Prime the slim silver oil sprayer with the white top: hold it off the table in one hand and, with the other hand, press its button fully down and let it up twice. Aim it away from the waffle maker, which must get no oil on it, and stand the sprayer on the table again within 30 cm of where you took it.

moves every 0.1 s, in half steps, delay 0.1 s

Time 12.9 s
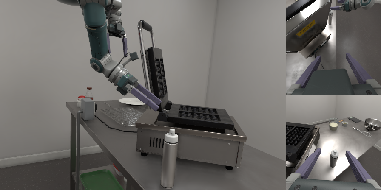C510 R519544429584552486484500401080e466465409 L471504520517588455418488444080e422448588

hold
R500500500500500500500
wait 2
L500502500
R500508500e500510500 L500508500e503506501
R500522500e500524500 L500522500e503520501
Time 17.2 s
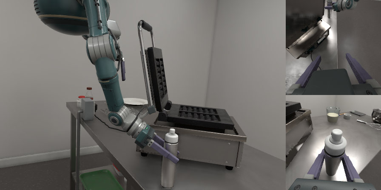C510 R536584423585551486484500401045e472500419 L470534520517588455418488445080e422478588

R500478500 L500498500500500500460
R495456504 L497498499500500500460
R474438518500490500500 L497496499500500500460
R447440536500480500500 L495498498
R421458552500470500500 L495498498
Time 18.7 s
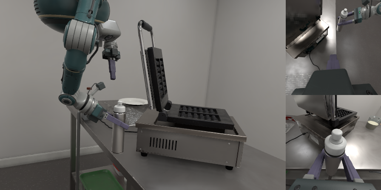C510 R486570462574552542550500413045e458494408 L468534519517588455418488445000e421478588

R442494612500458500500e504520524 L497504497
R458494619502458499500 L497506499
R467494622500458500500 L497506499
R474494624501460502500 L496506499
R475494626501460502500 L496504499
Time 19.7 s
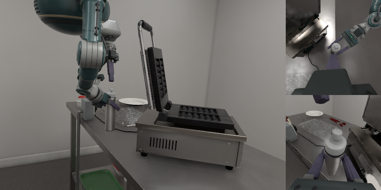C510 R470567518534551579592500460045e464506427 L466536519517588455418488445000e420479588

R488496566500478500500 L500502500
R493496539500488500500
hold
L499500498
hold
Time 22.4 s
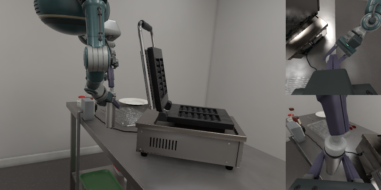C510 R468569527526552581595501469045e465508433 L466542517518586453417488445000e418482586

L503510503
L501528504
L501538502
L499538503
L499530503
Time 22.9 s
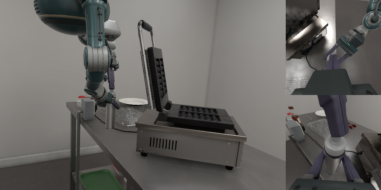C510 R469570526526553581595501469045e465508433 L467546518519585452417488446000e418483585

hold
hold
hold
hold
L496506501
L495486504
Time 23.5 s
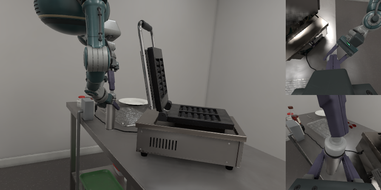C510 R469570526526552581595501469045e465508433 L467546518519585452417488446000e418483586

L494460508
R499496492 L495444517
R504502471498508501500 L495446534
R508504446498516501500 L492462550500500500540
R516504414498526501500 L492480550500500500540
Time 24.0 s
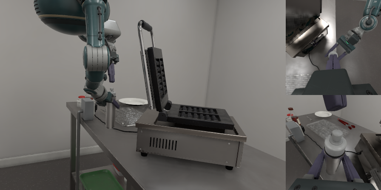C510 R469569522530552580594501465045e464507430 L466536524518586453417488445000e415477590

R520504391500532500500 L495488538500500500540
R521502376500538500500 L497494522500500500540
R522502371499540498500 L498498511500500500540
R522502371499540498500 L499500503500500500540
R523502369500540500500 L500500500500500500540
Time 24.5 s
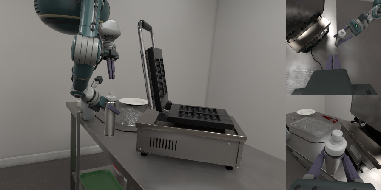C510 R474569495551552568580500439045e459500416 L465534529519586453417488445012e411473592

R527502369500542500500 L499500498500500500540
R536504368498544501500 L500500500500500500540
R548504374497544499500 L500500500500500500540
R560504378498544501500 L500500500500500500540
R575504388498544501500
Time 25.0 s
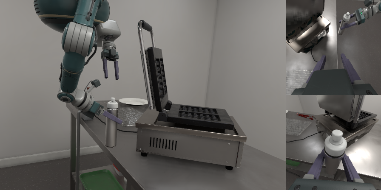C510 R484570465571553546554501416045e458494408 L465534529519586453417488445057e411473592

R584504397498544501500
R598504407500544500500e529488492
R605504413500544500500e534490494
R608504423498542501500
R610504427498542501500
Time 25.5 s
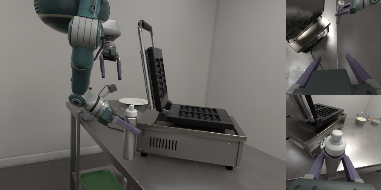C510 R509571441583554516519500402045e464490405 L465534529519586453417488445079e411473592

R610504429498540501500
R608504429500540500500
R603510431498538501500
R591518440500534500500
R564536458501524502500
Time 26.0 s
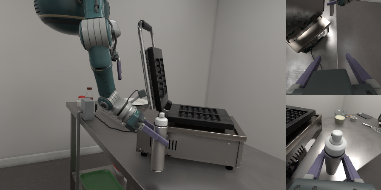C510 R531573427584553492491500400045e471492408 L465534529519586453417488445079e411473592

R537550474501516502500
R514550491
R502540499
R498524501
R498516501
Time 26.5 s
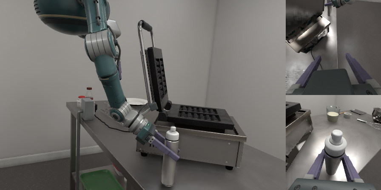C510 R536583424583554486484500401045e471499417 L465534529519586453417488445079e411473592

hold
hold
hold
R500502500500500500523
hold
hold
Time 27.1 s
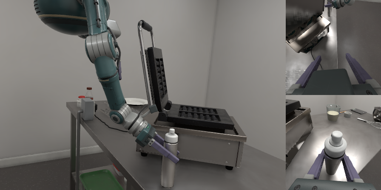C510 R536584423583554486484500401045e471499418 L465534529519586453417488445079e411473592

hold
hold
hold
R496496501500500500512
R482488502
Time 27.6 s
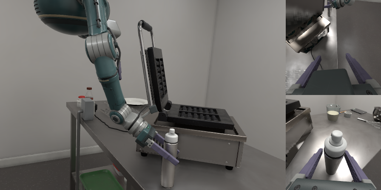C510 R536584424583554486484500401077e471500418 L465534529519586453417488445079e411473592

R463476505
R443462508
R429454510
R424450512
R426452512
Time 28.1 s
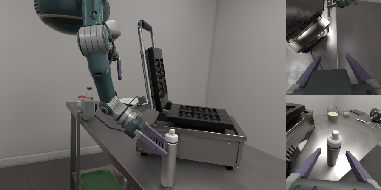C510 R523575425583555486484500401080e467493409 L465534529519586453417488445079e411473592

R434458511
R448466508
R468480505
R488490502
R498498501
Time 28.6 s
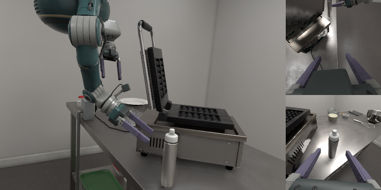C510 R512568427583554486484500401080e463490404 L465534529519586453417488445079e411473592

hold
hold
hold
hold
hold
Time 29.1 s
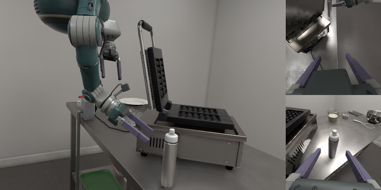C510 R512568427583554486484500401080e463490404 L465534529519586453417488445079e411473592

hold
hold
hold
hold
hold
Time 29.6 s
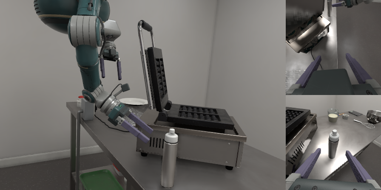C510 R512568427583554486484500401080e463490404 L465534529519586453417488445079e411473592

done
